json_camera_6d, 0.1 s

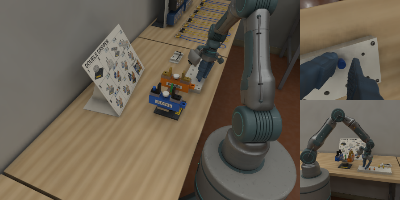R 270 -125 1302, -23 81 53, -77 19 -62, 21. Base. Camera 1695, 3 -74 -67
{"arm": {"position": [0.270, -0.125, 1.302], "rotation": [0.601, 0.551, -0.580, -0.765, 0.187, -0.616], "gripper": 0.021}, "base": [0.000, 0.000, 0.000]}

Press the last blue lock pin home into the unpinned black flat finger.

{"arm": {"position": [0.270, -0.117, 1.309], "rotation": [0.601, 0.550, -0.580, -0.765, 0.185, -0.617], "gripper": 0.021}, "base": [0.000, 0.000, 0.000]}
